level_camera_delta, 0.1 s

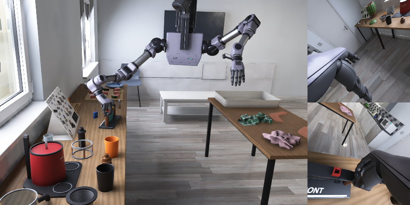R -322 624 1850, -2 100 1, 89 2 -46, 22, tips 14 28 124, 22 66 126, 5 65 125, -11 40 66, -27 37 59. L 515 336 1676, 0 100 0, 16 0 99, 96, tips 15 12 123, 26 -105 124, 5 -106 125, -16 -106 122, -40 -102 103. Base. Camera 743, 1 28 96, 100 -3 0

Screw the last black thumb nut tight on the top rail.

R501500500499556500483t502513496i500495498m500493497r500500497l500500497 L500500500 B500500500
